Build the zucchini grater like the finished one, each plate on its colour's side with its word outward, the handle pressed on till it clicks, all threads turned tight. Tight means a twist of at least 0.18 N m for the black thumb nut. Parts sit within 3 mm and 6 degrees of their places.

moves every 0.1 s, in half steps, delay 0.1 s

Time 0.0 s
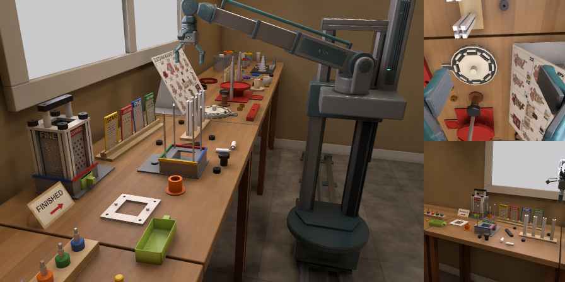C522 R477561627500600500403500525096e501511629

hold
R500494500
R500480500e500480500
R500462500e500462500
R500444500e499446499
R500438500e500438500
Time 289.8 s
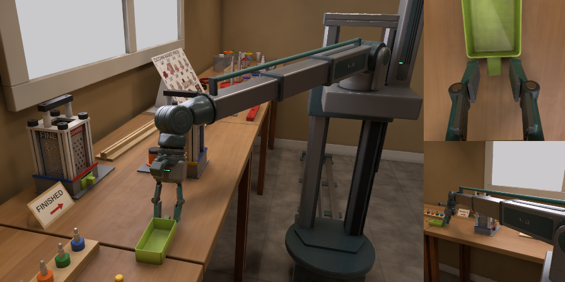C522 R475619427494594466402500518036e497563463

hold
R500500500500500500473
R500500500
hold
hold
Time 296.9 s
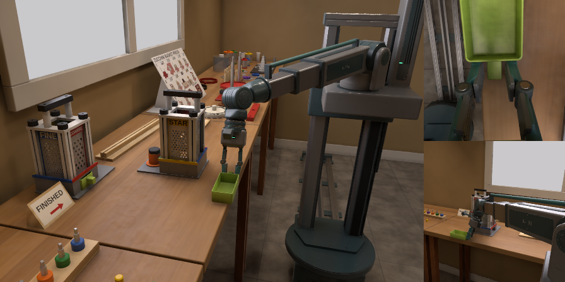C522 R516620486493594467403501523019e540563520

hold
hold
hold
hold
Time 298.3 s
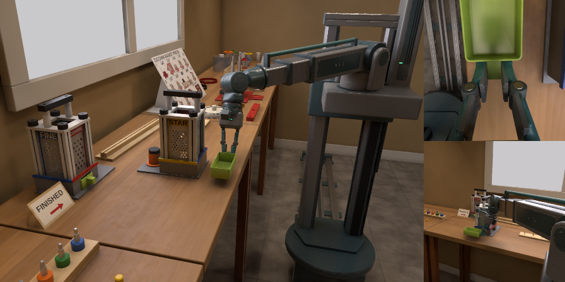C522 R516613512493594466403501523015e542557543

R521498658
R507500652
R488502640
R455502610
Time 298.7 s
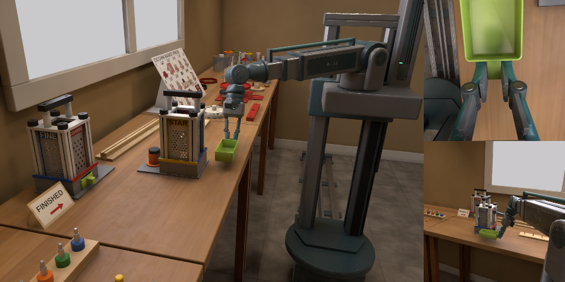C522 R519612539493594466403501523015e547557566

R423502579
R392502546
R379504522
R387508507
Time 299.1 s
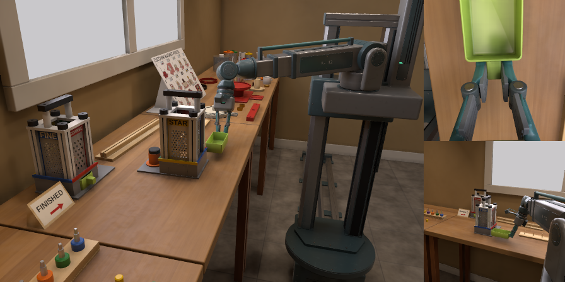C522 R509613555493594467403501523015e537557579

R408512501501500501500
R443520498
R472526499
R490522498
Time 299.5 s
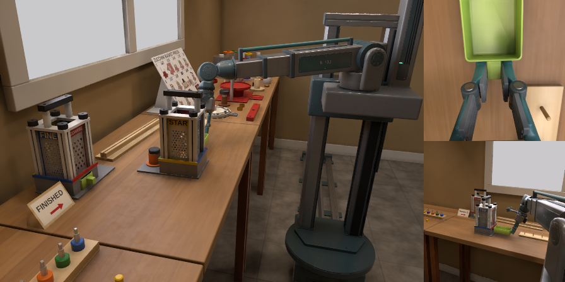C522 R492614555493594467403501523015e521559578

R499514499
hold
hold
hold
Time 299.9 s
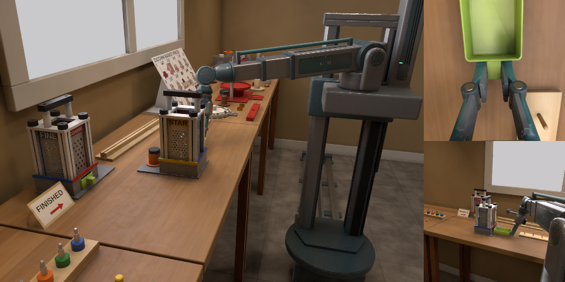C522 R491617555493594467403500523015e520561578

R497500491
R495502483500498500500
R494502476
R494500476
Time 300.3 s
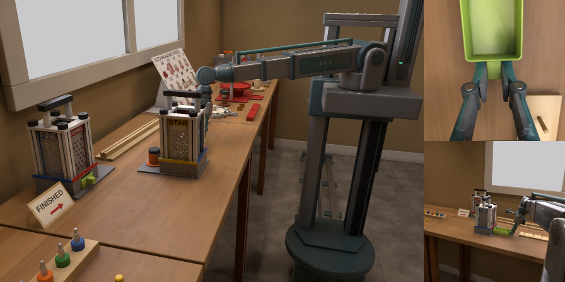C522 R491618553493594467403500522015e519561577

R496500481
hold
hold
hold
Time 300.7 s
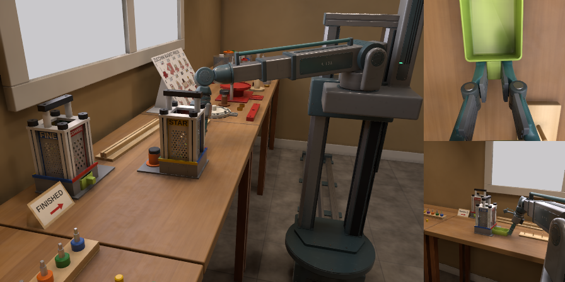C522 R490618550493594467402500522015e518561574

R495500480
R489500459
R484500439
R483500429
R481500427
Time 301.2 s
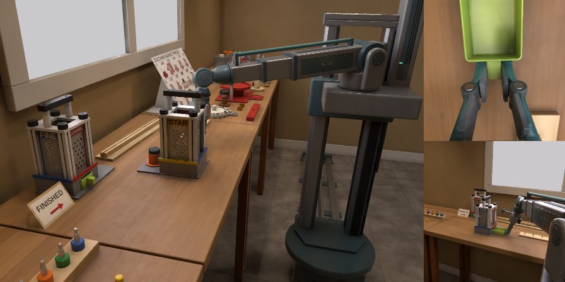C522 R489618545493594467402500522015e517561570

R483500426
R483500431
R487500439
R488500451
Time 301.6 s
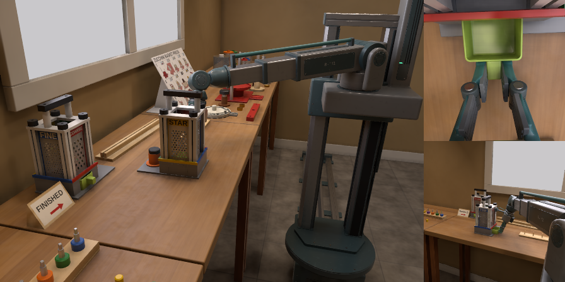C522 R486618533493594467402500522015e514562559

R493500463
R495500480
hold
R500500497
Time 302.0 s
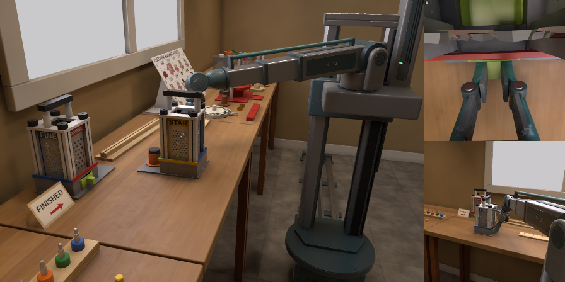C522 R484618526493594467402500522015e512562553

hold
hold
R500500500500500500515
hold
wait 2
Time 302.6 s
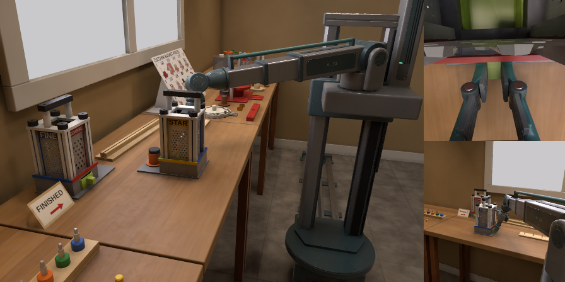C522 R484618525493594467402500522017e512562552

hold
hold
R501488504
R502466511
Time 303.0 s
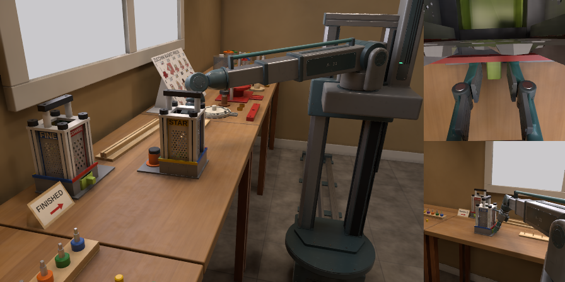C522 R484618525493594467402500522030e512562552

R508440523500500500540
R517418533500500500540
R531400545500500500540
R548388554500500500540
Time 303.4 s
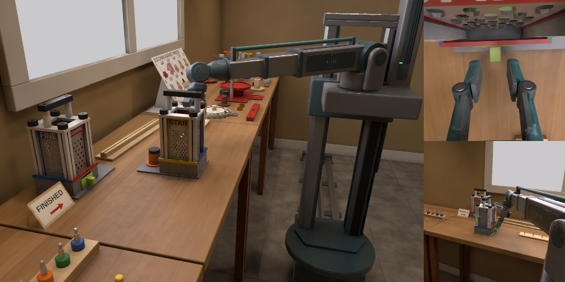C522 R486607529493594467402500522030e513555555

R556388557500500500540
R557400553500500500540
R549420544500500500540
R537440534499500499540
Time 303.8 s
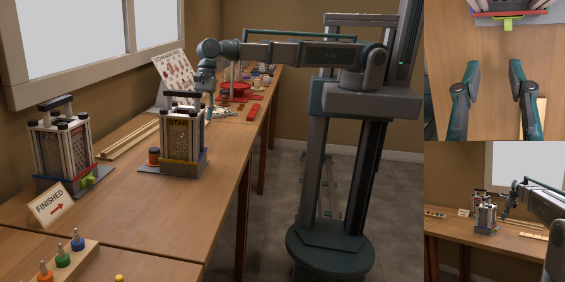C522 R495589539492594467403500522039e522539563

R525462521500500497540
R512480510501500499538
hold
R500498500500500500500
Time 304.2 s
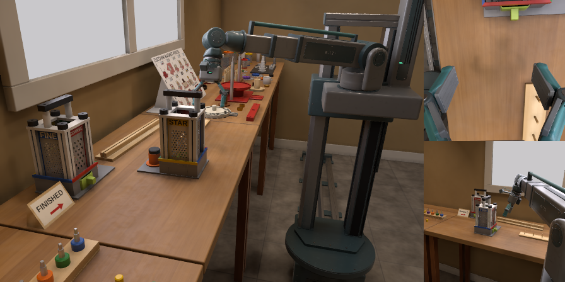C522 R499583542493594468403501522092e527532567

hold
hold
hold
hold
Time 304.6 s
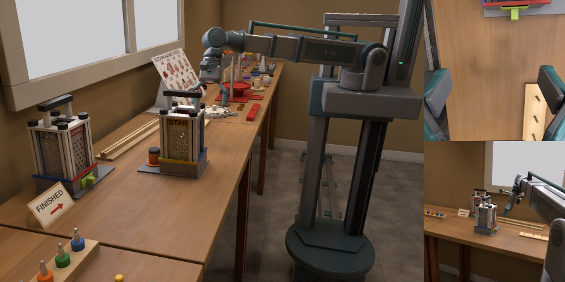C522 R499583542493594467403501522096e527532567

hold
hold
hold
hold
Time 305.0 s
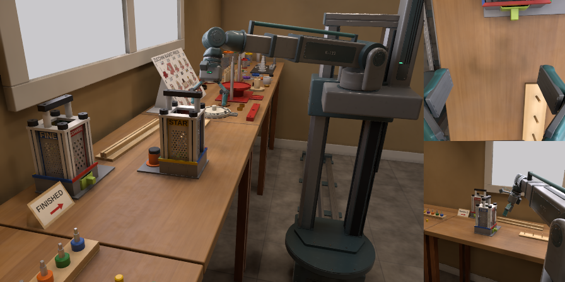C522 R499583542493594467403501522096e527532567

hold
hold
hold
hold
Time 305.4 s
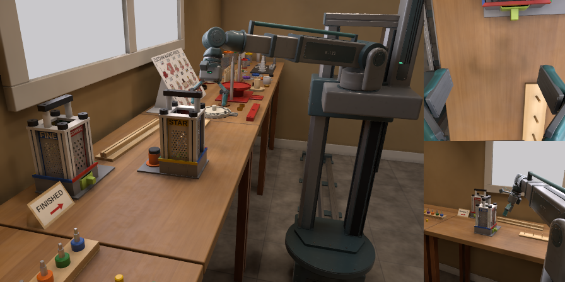C522 R499583542493594467403501522096e527532567

done
